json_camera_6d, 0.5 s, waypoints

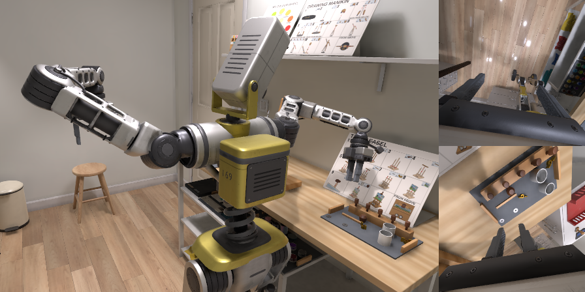R 518 126 1164, -22 97 -5, 27 1 -96, 30. L -413 -25 1017, -3 96 29, 84 -14 53, 110. Base. Camera 612, 3 -96 -29
{"right": {"position": [0.518, 0.126, 1.164], "rotation": [0.938, 0.225, 0.264, 0.268, 0.009, -0.963], "gripper": 0.030}, "left": {"position": [-0.413, -0.025, 1.017], "rotation": [-0.542, -0.260, 0.799, 0.840, -0.137, 0.525], "gripper": 0.110}, "base": [0.000, 0.000, 0.000]}

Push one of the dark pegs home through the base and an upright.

{"right": {"position": [0.564, 0.188, 1.210], "rotation": [0.752, 0.301, 0.587, 0.527, 0.262, -0.809], "gripper": 0.030}, "left": {"position": [-0.413, -0.026, 1.017], "rotation": [-0.542, -0.260, 0.799, 0.840, -0.136, 0.525], "gripper": 0.110}, "base": [0.000, 0.000, 0.000]}
